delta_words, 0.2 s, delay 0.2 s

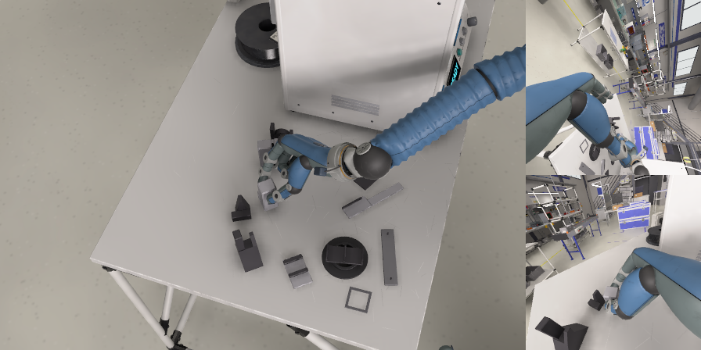R -97 1294 770, -61 76 -23, -36 0 93, 15, tips 26 44 198, 29 100 200, 11 70 103, -18 67 92. L 137 1063 239, -30 -3 95, 88 -40 26, 154, tips 26 17 196, 37 -167 198, 7 -168 200, -22 -169 194. Camera 2386, -7 85 53, 100 9 0

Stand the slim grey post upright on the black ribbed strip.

R right 35 up 38 near 33 ccw 9 close 14t501511497i501489497m500502498r500502498 L right 0 tipaway 0t500500500
